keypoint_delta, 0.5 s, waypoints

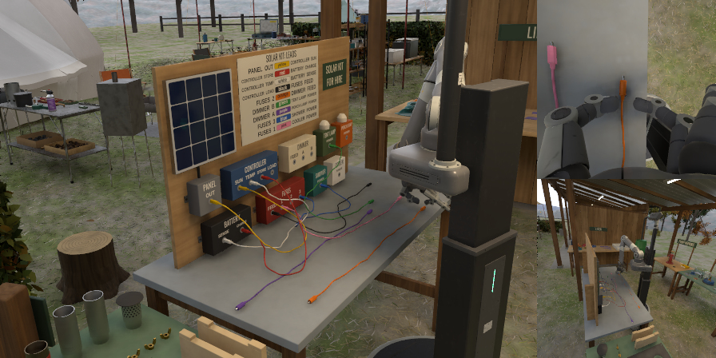R 603 810 1925, 34 90 26, 77 -11 -63, 21, tips 0 -23 158, 30 125 157, 0 21 160, -30 125 157. Base. Camera 851, -1 33 94, 100 4 0

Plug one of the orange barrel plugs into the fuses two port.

R503535504496499505503498499t500500500i500500500m500501500r500501500 B500500500
